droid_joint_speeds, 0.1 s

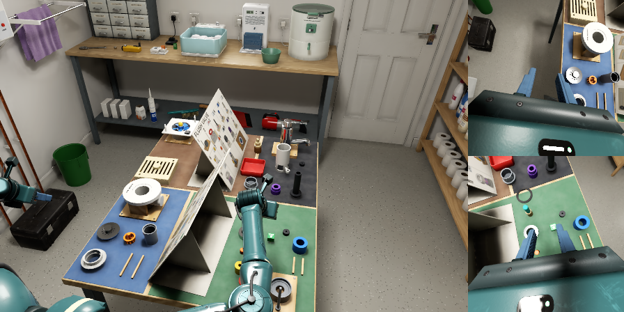R joints 85 64 -82 79 -110 58 23, 628 -457 170, 62 -10 -78, -8 -100 6, 40. L joints 66 62 -55 128 -125 85 56, 487 245 208, 66 -3 -75, -5 -100 0, 41. Torso joints 376. Base. Camera -156 -559 957, 79 20 -58, 24 -97 0

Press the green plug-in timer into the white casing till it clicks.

[-0.41, -0.24, -0.03, -0.61, 0.22, -0.51, -0.29, 0.64, 0.00, 0.00, 0.00, 0.00, 0.00, -0.01, 0.00, 0.63, 0.000, 0.000, 0.000, 0.00]
